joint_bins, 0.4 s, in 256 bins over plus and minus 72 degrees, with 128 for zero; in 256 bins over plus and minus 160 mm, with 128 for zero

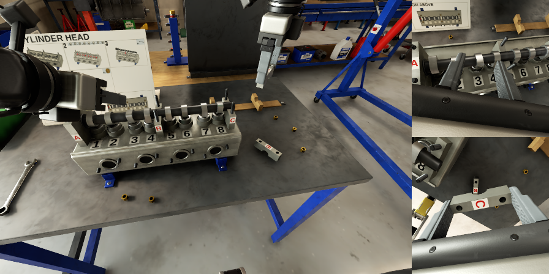R joints 120 38 -110 80 -67 93 -12, 502 -229 243, 0 0 -100, 77 -64 0, 85. L joints 127 56 -115 137 -119 57 73, 441 135 239, 72 -26 -64, -34 -94 0, 45. Torso joints 378. Base. Head -9 46. Camera 119 -13 433, 69 -11 -72, -16 -99 0

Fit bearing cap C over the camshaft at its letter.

123 117 138 134 127 127 93 174 128 128 128 128 128 128 128 105 128 128 128 128 128 128
